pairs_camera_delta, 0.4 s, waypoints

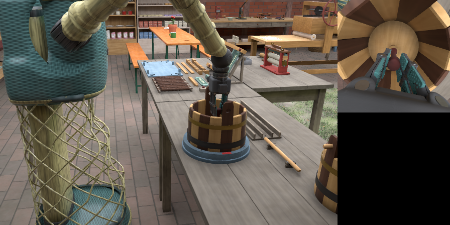R 213 -8 1386, -1 93 36, 98 -6 17, 26. Base. Camera 666, 1 -93 -36

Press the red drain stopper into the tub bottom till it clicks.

position x=-1 y=+15 z=+6 rotation rx=+0.0 ry=+0.0 rz=-0.1 grip=-26 | base forward=+0 left=+0 turn_left=+0.0
